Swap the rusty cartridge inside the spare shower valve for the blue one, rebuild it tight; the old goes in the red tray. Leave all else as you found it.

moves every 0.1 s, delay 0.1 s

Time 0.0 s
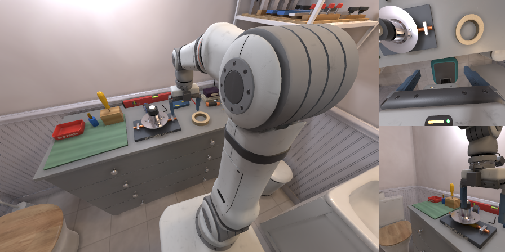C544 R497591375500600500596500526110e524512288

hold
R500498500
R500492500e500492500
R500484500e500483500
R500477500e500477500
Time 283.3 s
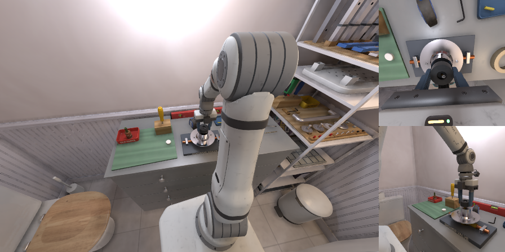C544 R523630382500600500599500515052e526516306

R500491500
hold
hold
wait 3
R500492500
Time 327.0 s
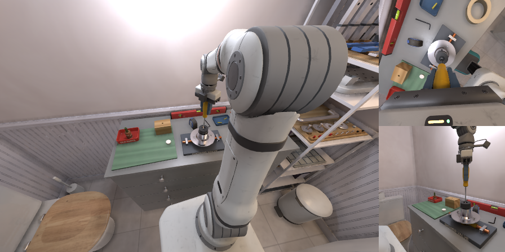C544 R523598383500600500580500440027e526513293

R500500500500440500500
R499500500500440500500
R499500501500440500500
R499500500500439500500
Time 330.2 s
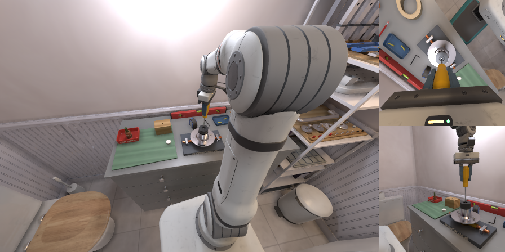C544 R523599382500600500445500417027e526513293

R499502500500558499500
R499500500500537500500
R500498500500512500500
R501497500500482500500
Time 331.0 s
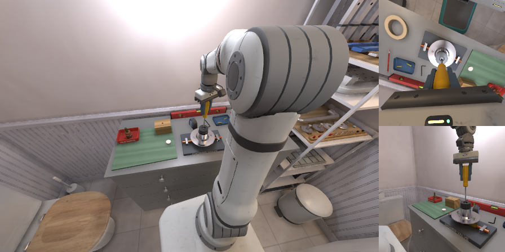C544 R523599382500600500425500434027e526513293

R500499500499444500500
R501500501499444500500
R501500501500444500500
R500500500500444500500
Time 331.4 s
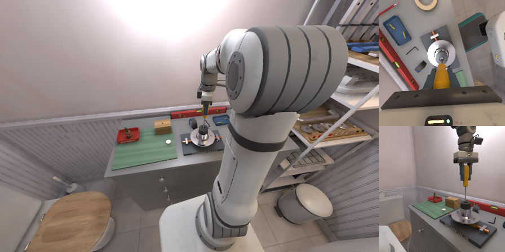C544 R523599382500600500495500400027e526513293

R500499500500445500500
R500500501499445500500
R500500501499444500500
R500500500500444500500
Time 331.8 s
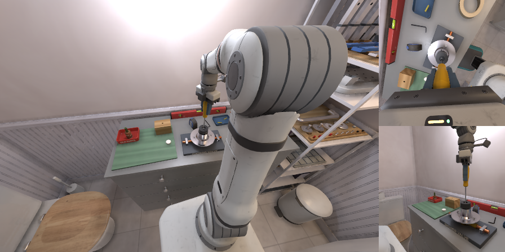C544 R523599383500600500568500427027e526513293

R500499500500444500500
R500500500500444500500
R499501501500448500500
R499502500500467500500
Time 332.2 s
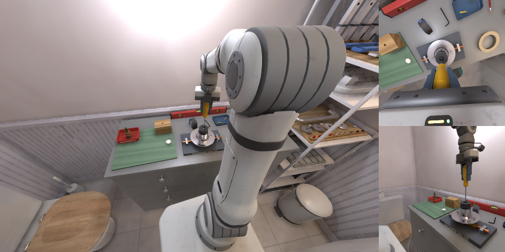C544 R523599383500600500600500499027e526513294

R500504500500487500500
hold
hold
hold
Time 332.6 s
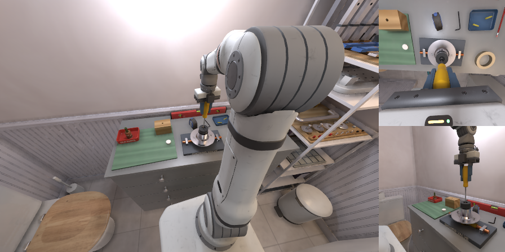C544 R522599383500600500596500528027e526513294

R500502499500512499500
R500502499500524499500
R501502499500530500500
R501502499500530500500
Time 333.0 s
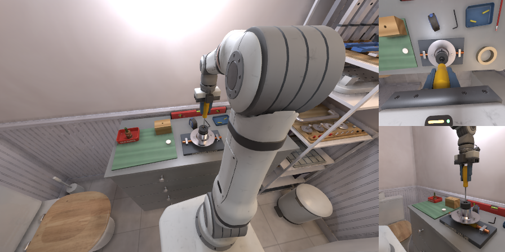C544 R522599383500600500599500513027e526513294

R501502500499531500500
R500502500499531500500
R500502499499531500500
R500502499500530500500
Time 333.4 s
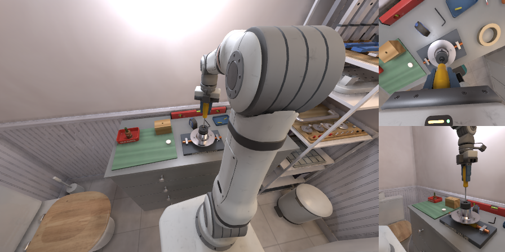C544 R523599383500600500596500470027e526513294

R500502499500531500500
R500502500500531500500
R500502500499531500500
R500502500500531500500
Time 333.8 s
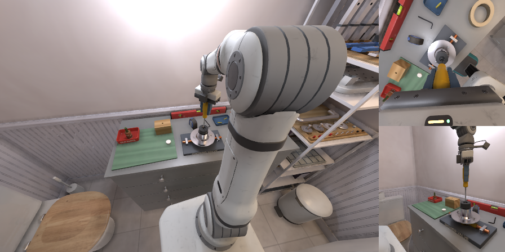C544 R523599383500600500575500434027e526513293

R500502499500531500500
R500502499500530500500
R500502500500524500500
R500502500499517500500
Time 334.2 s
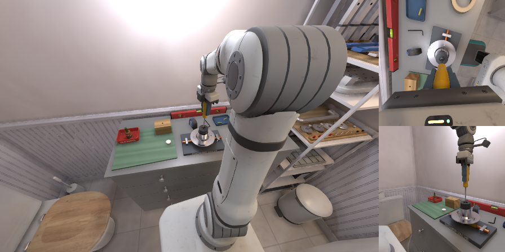C544 R523599383500600501542500409027e526513293

R500502500500513500500
R500502500500512500500
R500502500500512500500
R500502500500513500500
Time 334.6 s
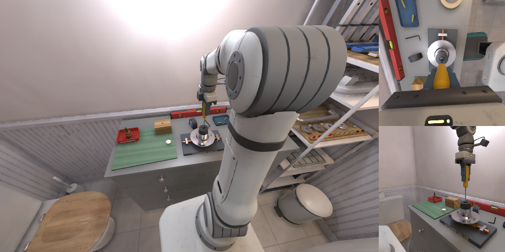C544 R523599383500600500525500403027e526513293

R500502500500513500500
R500502500500512500500
R500502500500512500500
R500502500500513500500
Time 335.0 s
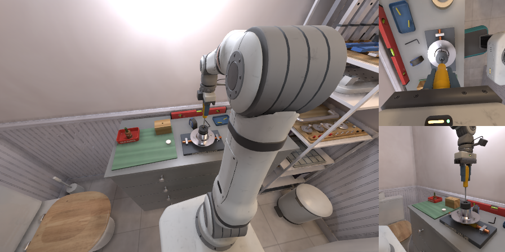C544 R523599383500600500511500401027e526513293

R500502500500513500500
R500500500500497500500
hold
hold
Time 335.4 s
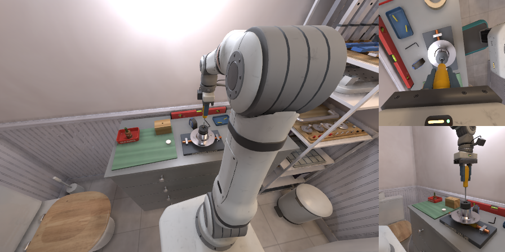C544 R523599383500600500503500400027e526513293

hold
hold
R500494501500491500500
R501489501499480500500
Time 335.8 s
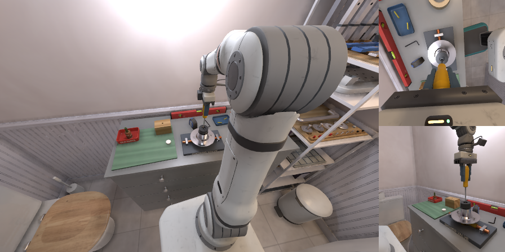C544 R523599382500600500508500400027e526513293

R502487501499464500500
R504489501499451500500
R508493502500444500500
R511498501500443500500
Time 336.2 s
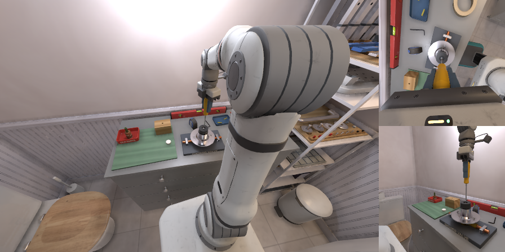C544 R524594383500600500560500420027e526513293

R512501502500443500500
R511503502499443500500
R510505502499443500500
R510507502500443500500
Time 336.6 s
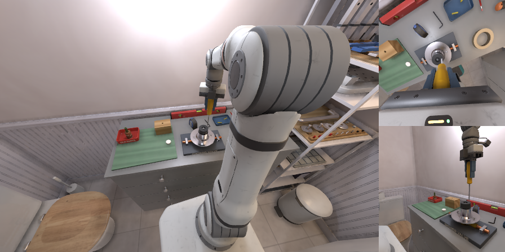C544 R528595384500600500599500490027e527513293

R510508501500443500500
R508509501500443500500
R507510501500443500500
R506510501500443500500
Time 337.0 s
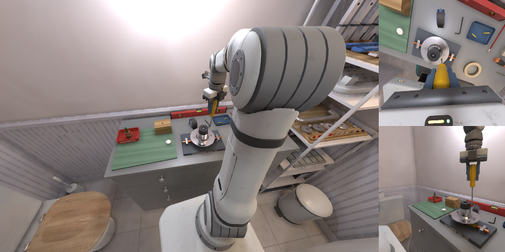C544 R532599384500600500575500566027e528513295

R505510500500443500500
R503511500500443500500
R503512500500443500500
R502512500500443500500
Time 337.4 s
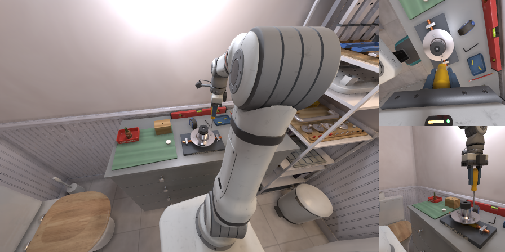C544 R534603385500600500503500600027e528514296

R502512499500443500500
R502512499500443500500
R501512500500443500500
R501512500500445500500
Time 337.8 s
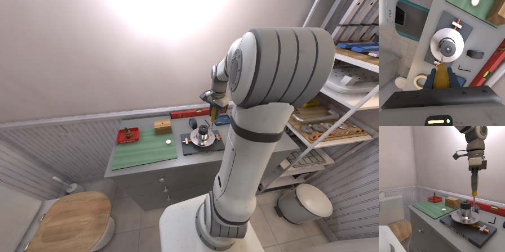C544 R535609384500600500429500571027e529514298

R500513499500459500500
R501513499500475500500
R500511500500488500500
R500509500
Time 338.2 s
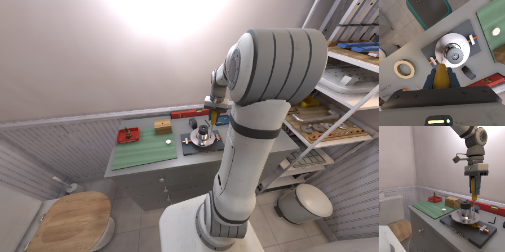C544 R535614384500600500403500526027e529515300

hold
hold
hold
R500502500499525501500
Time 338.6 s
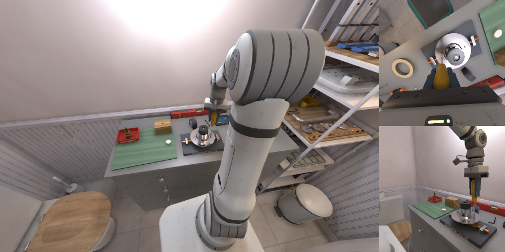C544 R535616384500600501403500525027e529515301

R500503501500549501500
R500503501500561500500
R499503500500562500500
R500503500500563500500
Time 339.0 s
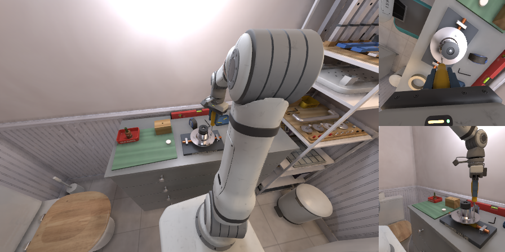C544 R535616385500600500438500579027e529515302

R500503500500563500500
R500503500500563500500
R500503500500562500500
R500503500500562500500
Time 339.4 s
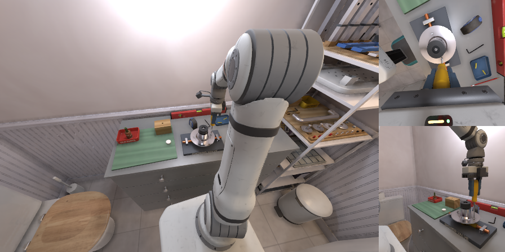C544 R535616385500600500522500598027e529515302

R500503500500563500500
R500503500500563500500
R501503500500563501500
R501503500500563501500
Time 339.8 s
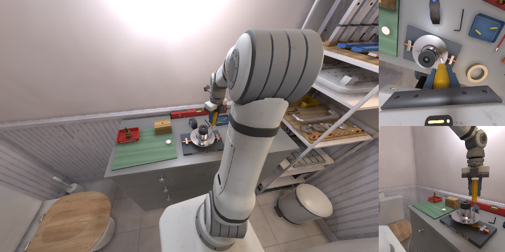C544 R535616385500600500589499545027e529515302

R500503500500563500500
R500503500500562500500
R500503499500558500500
R500503500500538500500
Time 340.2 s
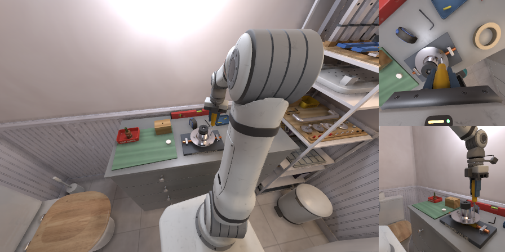C544 R536616385500600500591500460027e529515302

R500503500499516500500
hold
hold
R500503499500522500500
